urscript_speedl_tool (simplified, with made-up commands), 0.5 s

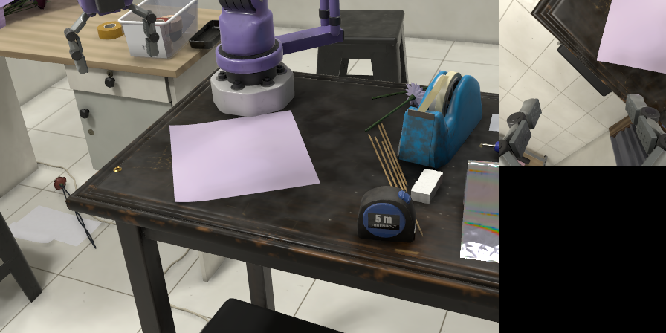R -207 352 851, 0 100 0, 93 0 38, 82. Camera 572, -5 53 85, 100 10 0

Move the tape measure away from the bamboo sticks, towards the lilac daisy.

speedl(in_tool([-0.151, 0.158, 0.081, 0.00, -0.01, -0.63]), a=5)
rq_move(0)
